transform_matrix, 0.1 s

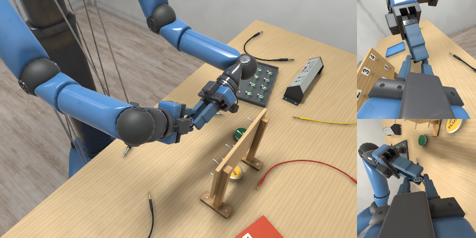R 541 49 1032, -8 78 -62, 34 -56 -76, 38. L 552 61 1023, 2 -95 -30, -87 13 -48, 30. Base. Camera 851 -293 1572, -46 46 -76, 70 72 0
right matrix: 0.938 0.336 -0.083 0.541 0.271 -0.562 0.782 0.049 0.216 -0.756 -0.618 1.032; gripper: 0.038
left matrix: -0.494 -0.869 0.024 0.552 -0.273 0.128 -0.953 0.061 0.826 -0.477 -0.300 1.023; gripper: 0.030
base: 0.000 0.000 0.000

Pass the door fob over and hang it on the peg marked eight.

right matrix: 0.938 0.336 -0.083 0.542 0.270 -0.562 0.781 0.049 0.216 -0.755 -0.619 1.032; gripper: 0.029
left matrix: -0.494 -0.869 0.024 0.552 -0.272 0.129 -0.954 0.061 0.826 -0.478 -0.300 1.023; gripper: 0.052
